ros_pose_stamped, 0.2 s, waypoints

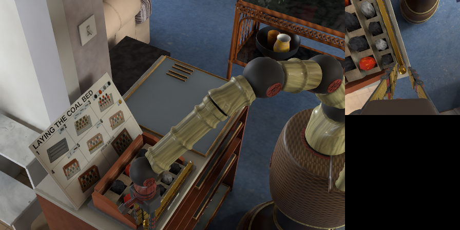R 566 470 86, 1 0 -100, -87 49 -1, 33. Base. Camera 297 1135 1369, 18 -65 -73, -96 -28 1
pose: {position: {x: 0.5662, y: 0.4701, z: 0.0865}, orientation: {x: -0.503, y: 0.864, z: -0.002, w: 0.002}}
gripper: {position: 0.0328}
base: {forward: 0.0000, left: 0.0000, turn_left: 0.000}

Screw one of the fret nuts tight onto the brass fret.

pose: {position: {x: 0.5665, y: 0.4700, z: 0.0864}, orientation: {x: -0.697, y: 0.717, z: -0.001, w: 0.002}}
base: {forward: 0.0001, left: 0.0000, turn_left: 0.000}
